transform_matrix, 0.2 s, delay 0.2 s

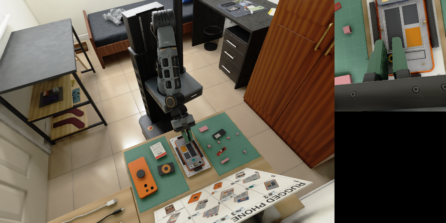R 493 -147 41, 74 -11 -67, -15 -99 0, 10. Base. Camera 825 -392 749, -58 27 -77, 51 86 -8
matrix: 0.660 -0.151 0.736 0.493 -0.103 -0.989 -0.110 -0.147 0.744 -0.003 -0.668 0.041; gripper: 0.010
base: 0.000 0.000 0.000

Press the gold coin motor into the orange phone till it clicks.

matrix: 0.661 -0.151 0.736 0.493 -0.103 -0.989 -0.110 -0.147 0.744 -0.004 -0.669 0.036; gripper: 0.000
